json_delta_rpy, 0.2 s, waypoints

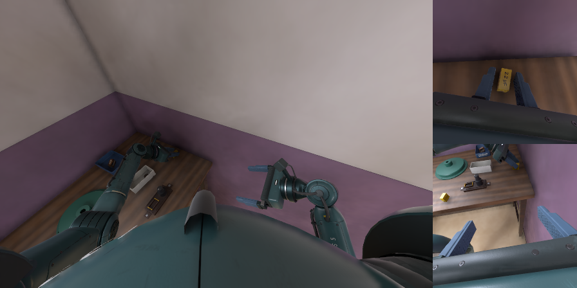R 327 -125 185, 44 71 -55, 87 -49 6, 110. L 609 184 30, 51 -53 -68, -73 -68 -1, 34. Base. Camera 108 -6 639, 66 -5 -75, -7 -100 0

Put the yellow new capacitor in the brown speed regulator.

{"right": {"position": {"x": 0.1, "y": 0.0, "z": 0.0}}, "left": {"position": {"x": 0.1, "y": 0.6, "z": 0.1}, "grip": 0.02}}
